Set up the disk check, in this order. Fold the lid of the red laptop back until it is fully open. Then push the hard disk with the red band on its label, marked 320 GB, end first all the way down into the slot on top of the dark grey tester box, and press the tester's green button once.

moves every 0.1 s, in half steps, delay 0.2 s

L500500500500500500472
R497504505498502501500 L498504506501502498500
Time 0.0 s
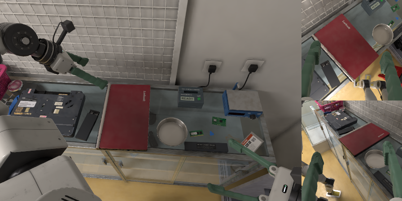C558 R545634285424538553555494583124e602638175 L449629361545584530561495421124e342582339

R492510514493504504500 L496512514501508496500e486536513
R488512524490506506500 L493518519503512495500e481554518
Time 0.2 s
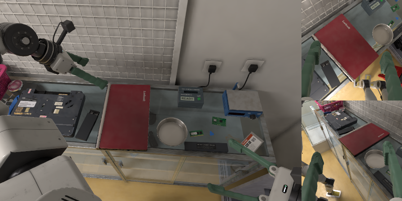C558 R545634286424538553556494583124e602638176 L449629362546584530561495421122e342583340

R485512527490508506500 L492520521504512493500e482560520
R486514523490508506500 L494520521504512493500e484562521
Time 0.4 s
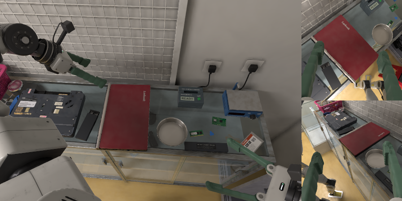C558 R544636288425538553557499582124e602639178 L448631364549582528557494418098e340589342

R488514522490508506500 L495518519503512495500e489560520
R488514522490508508500 L495518517503512495500e490558514
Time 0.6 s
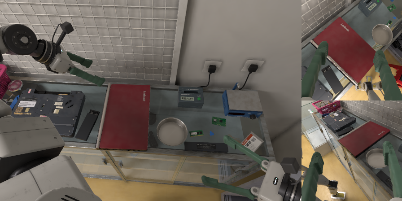C558 R542637291425539554560503580124e602639180 L448633366553580527553494415096e338596344

R488512522492508506500 L495518519503510495472e490552508
R487514526490508506500 L493520519503510495500e483546495
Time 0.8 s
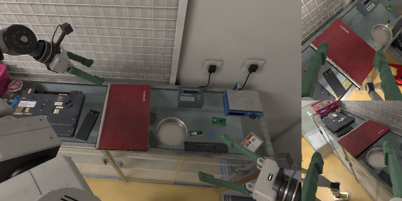C558 R540639293426539555562508578124e601641182 L447635368556579525548493413096e337603346

R485516527488508507500 L492524514503512495500e475534477
R484518529487510509500 L490526514503512495500e467520460
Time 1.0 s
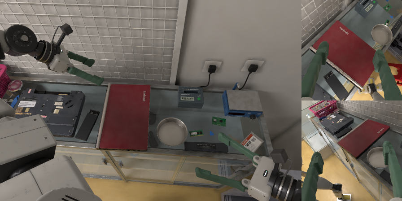C558 R539640296427539556564512576124e601642185 L447637370559577524545493411084e336608346

R482518528487510509500 L490526514504512493500e466512450
R484518529488510507500 L490526514504514493500e468506448
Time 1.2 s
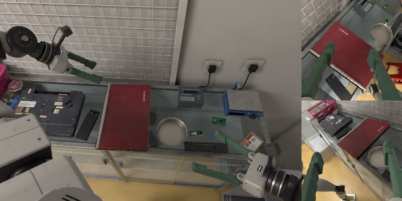C558 R537642299427540556566518573124e601643187 L446640372562576522540493409068e332611342

R484518529488510507500 L490528514504514493500e474502450
R480520538485512511500 L488536513504514493483e471498445
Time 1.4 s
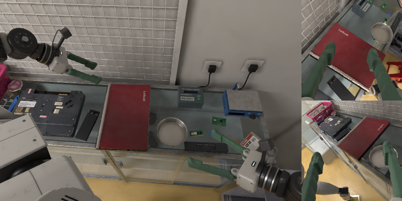C558 R535644302428540557568524569124e600644190 L445643373565574519535494407068e329612337

R469530554478516515500 L482552506504516491500e469492430
R464538567473522518500 L475566502505518489469e471484422
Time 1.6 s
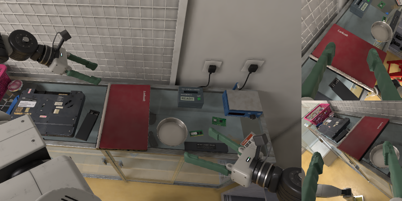C558 R533647306429541557570530565124e600646194 L444647375568572517530494405067e326611331

R457546576468526521500 L469580492505520489500e476484427
R453550583465528522500 L463590482505520489479e479502439
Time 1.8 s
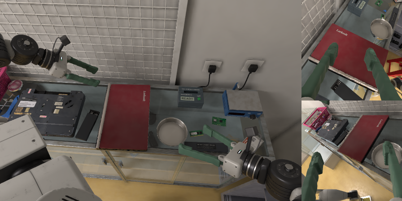C558 R529651313431542558572541556124e598647201 L441654375571569513523495403044e323610323

R451554586463528523500 L461598473505518489500
R450554590463530523500 L461602469504518491481
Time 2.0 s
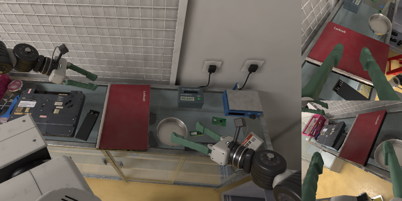C558 R524656322433544560573554542124e595650210 L438663373575565509515496401029e320610316

R449554592463530523500 L460604465504516491500
R449554592460530525500 L459604460504516493485e492524477
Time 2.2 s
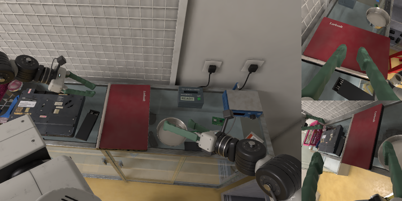C558 R519662332435547560571566526124e590652220 L433674370578562505508497400015e319612312

R450554590460530525500 L468602463503514495500e495526495
R450554590460532525500 L482598473501512496500e500526516
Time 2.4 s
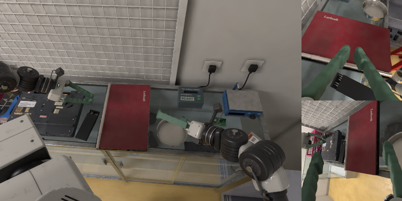C558 R513668342437549560566575508124e584653230 L429686365581559501502499400002e318615309

R452558589463530523500 L502592484501508498500e504528534
R453558585465528522500 L519584492e509532546
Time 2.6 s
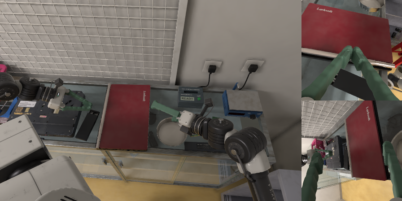C558 R508674352438552559558581489124e577653239 L427696362582557498498500400000e318618310

R457560569471524517500 L519556497
R461568548479518511500 L509522498
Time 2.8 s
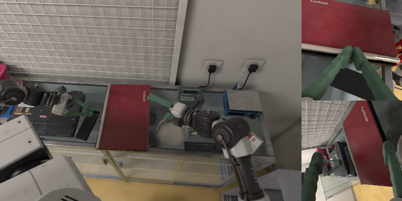C558 R502680361439555557549583473124e569654248 L429706361582557497496500400000e319622315

R467572524490510508500
R473576509497506503500
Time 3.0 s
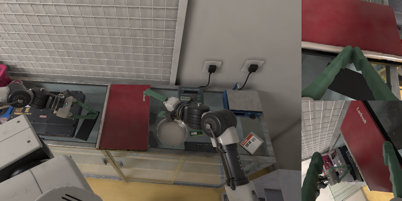C558 R498687367440557556543582462124e562655253 L430709361582557497496500400000e319623317

R485556502
R494524500
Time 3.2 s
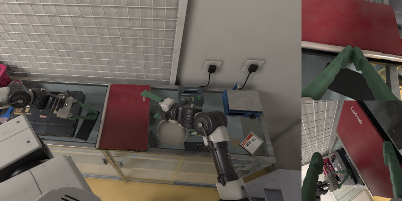C558 R494696368441557556541582460124e559659253 L430708361582557497496500400000e319623317

hold
hold
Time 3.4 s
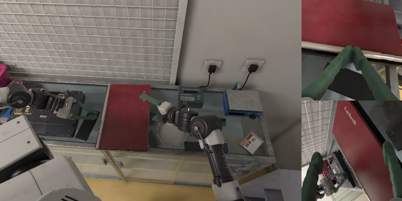C558 R494699368441557557541582460124e558661253 L430708361582557497496500400000e319623317

R496514499 L504514499
R490528499 L511526499
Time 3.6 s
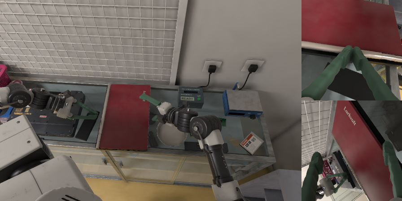C558 R494699368441557557541582460124e558661253 L430708361582557497496500400000e319622317

R485532500500498500500 L515528500500498500500
R485524500 L514522502
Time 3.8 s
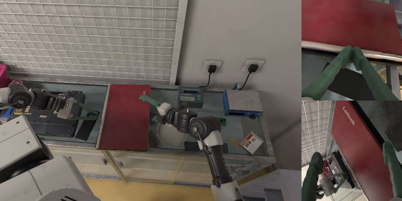C558 R493702368441557557541582460124e557663253 L431711361582557497496500400000e320624319

R480512499 L515518500
R475502500 L515518498
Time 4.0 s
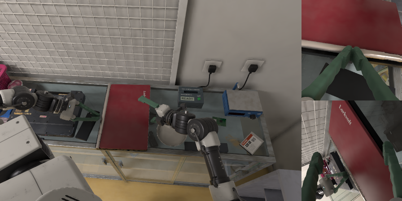C558 R491705368441557557541582460124e556664253 L433714361582557497497500400000e320625321

R475500502 L515518500
R469500500 L516520500e506518516
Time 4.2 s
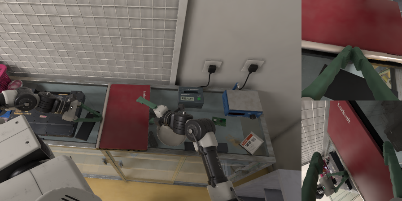C558 R489705368441558557542582460124e555665253 L434715361582557498497500400000e321626323

R469494500
R469488500 L516522500
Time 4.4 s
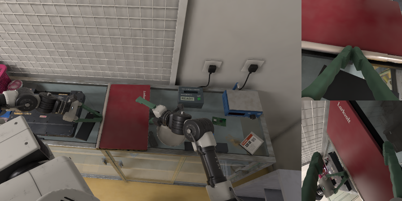C558 R489705368443559557544581461124e555664254 L434715361582557498497500400000e321627323

R471478501
R471466501
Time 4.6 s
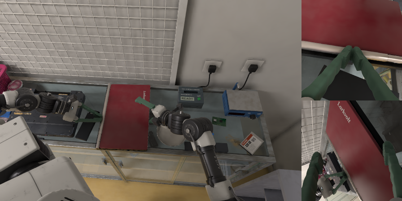C558 R489705368443560557545580461124e555664254 L434715361582557498497500400000e321627323

R470458503
R468454502
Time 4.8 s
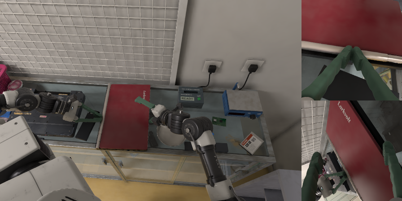C558 R489703368443560557546580461124e555663254 L434715361582557498497500400000e321627323

R465444501
R462436502
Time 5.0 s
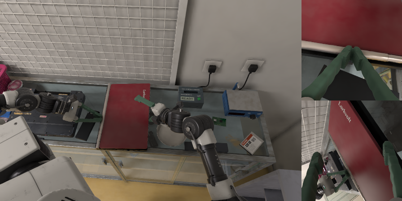C558 R488699368443560557546580461124e556661255 L434716361582557498497500400000e321627323

R456428501500502515500
R452420500506502518500
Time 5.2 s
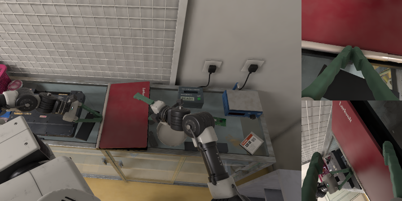C558 R487694368443560556546580461124e556658256 L434716361582557498497500400000e321627323

R445414498507502520500
R436408498508502523500
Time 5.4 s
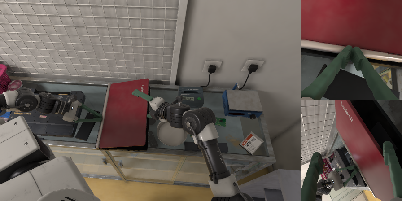C558 R486686368443558558545581463124e557655256 L434716361582557498497500400000e321627323

R426406499508500523500
R418412499508500525500 L521516499
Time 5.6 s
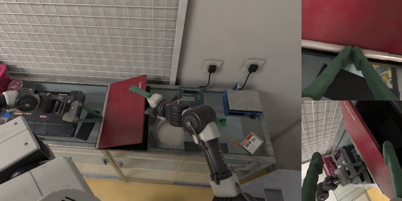C558 R482676367441555560542584465124e557653257 L433716361582558498497500400000e321627323

R411418500510500525500 L521514499
R407426499510500525500 L521514499
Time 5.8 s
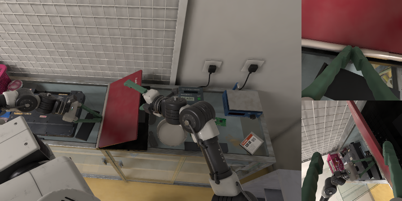C558 R476666367439551561539586468124e555651259 L433717361582558498497500400000e321627323

R403438499510502525500
R405450500508502523500
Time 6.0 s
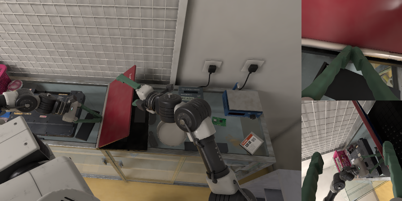C558 R469657367437546562536589471124e553650260 L433717361582558498498500400000e321627323

R413464500507500520500e471516509 L523510500
R424476499506500518500e480510507
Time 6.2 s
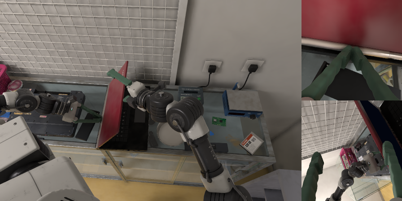C558 R461650367435541564532591474124e549650262 L433718361582558498498500400000e321627323

R442488499504500516500e484514504
R459496500503500513500e489516501
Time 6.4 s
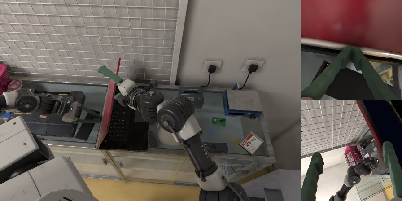C558 R453647366434537565528593476124e548648263 L432718361582558498498500400000e321627323

R475504500
hold
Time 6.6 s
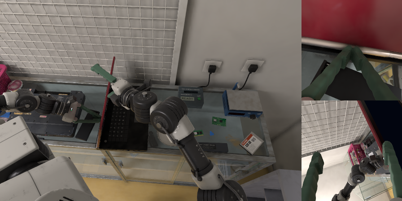C558 R450645366433534566526594478124e547648264 L432718361582558498498500400000e321627323

R494510500500498506500
hold
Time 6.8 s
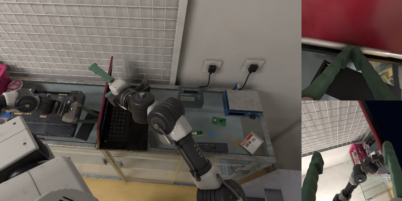C558 R449645366433534566525594478124e547648264 L432718361582558498498500400000e321627323

hold
R535516486494500500500 L503470503499502502500
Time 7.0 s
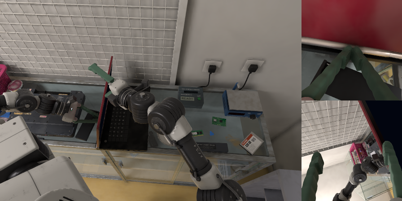C558 R449645366432533566525594478124e547648264 L432718361582558498498500400000e321627323

R573524474491500496500 L484436506500502506500e487470462
R586528471491502496500 L482416512501500513500e490470460
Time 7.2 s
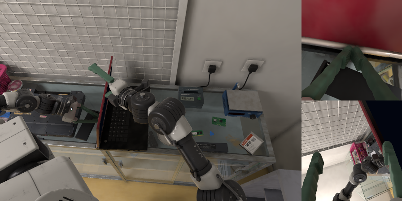C558 R451646365432535565527594477124e549648263 L432715361582558498497500400000e321626322

R568540468491500494500 L496406515500500516500e496468482
R548560475492500492500 L504406518499500518500e507464506
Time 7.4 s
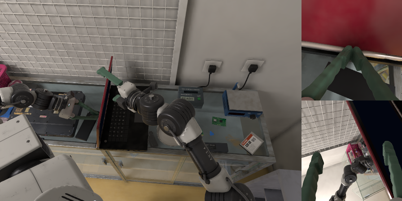C558 R461649362434539564528592473124e555649260 L430706363579561498497500400000e319622317

R533578484492500492500 L507408522499500518500e510466517
R526588486491500494500 L510410523501500519500e514470526
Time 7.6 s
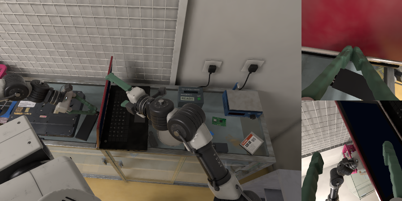C558 R466655359435542563531591471124e559651257 L431696364574567498497500400000e319618317

R527588484491500494500 L513412520501502521500e515472539
R523586481494500492500 L512416516499502520500
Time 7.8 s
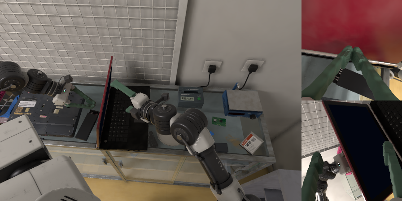C558 R469665358436546562533589468124e560654254 L432686367569572499497500400000e321615320

R521584483494500492500 L515426514499500520500
R519582484493500494500 L516436510501500521500
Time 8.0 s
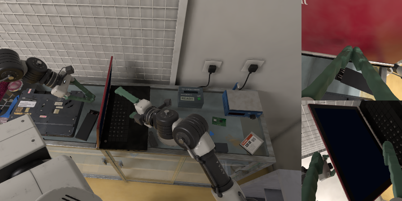C558 R472674355437549561536587466124e562658252 L433677369563578498497500400000e323612325

R520574489493500494500 L518448509501500521500
R518564488495500495500 L519460505501500521500
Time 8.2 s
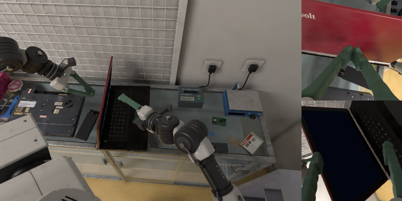C558 R474683354438552559537585464124e562662249 L434669370556583499497500400000e327609332

R515556489495500495500 L520466503501502521500e552504586
R513550491495500495500 L516470502500502516500
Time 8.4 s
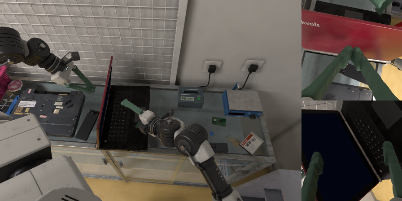C558 R476690352439554558539584462124e563665247 L436665370550587499497500400000e331608340

R507534496 L512480503501500513500e543504557
R501520498 L510488501499500510500e535494540
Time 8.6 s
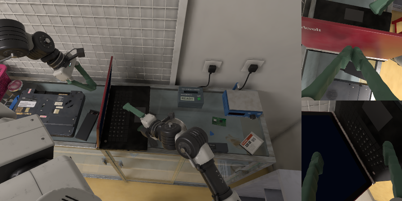C558 R477696351441556557541583461124e563666246 L438661371544590499497500400000e337609348

R499514498 L509490498500500508500e529492530
R501514498 L506490500500500508500e520480518
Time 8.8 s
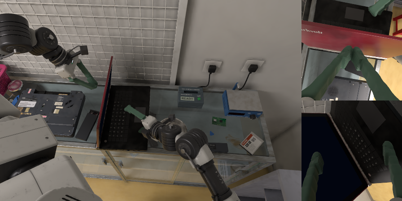C558 R477698351441557557541582461124e563667246 L439660371540591499497500400000e341608353

R502514499 L508490500500500508500e520468511
R502514499 L508490500500500508500
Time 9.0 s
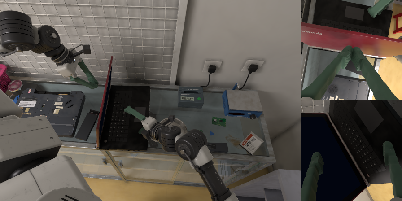C558 R477699351441557557541582461124e563668245 L440659371538593499497500400000e344607355

R501514498498500499500 L508490500500500506500
R501514498 L508490500500500506500
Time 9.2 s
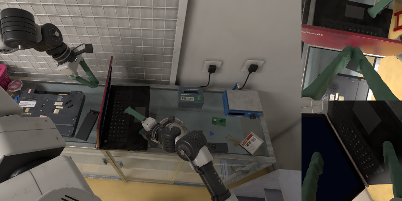C558 R478701351441557557541582461124e563669245 L441658371534594499497500400000e346602356

R500514500 L513488499500500508500
R502514501 L523488500501500511500e537414487
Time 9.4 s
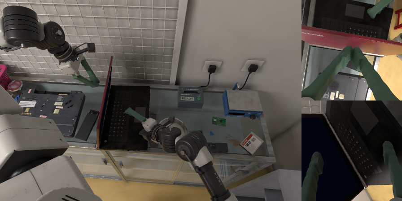C558 R478703351441557557541582460124e563669245 L442657371532595499497500400000e348597355

R502514499 L533488498501500513500e550400482
R502514499 L540490498499500512500e561400481
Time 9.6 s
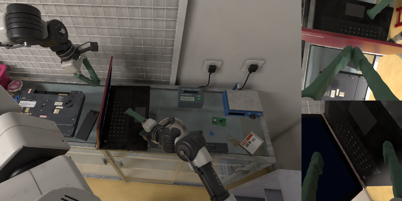C558 R478704351441558557541582460124e563670245 L444655371528596499497500400000e352588354

R500518500 L558500499500500508500e572406484
R500526500 L579518498e584428501
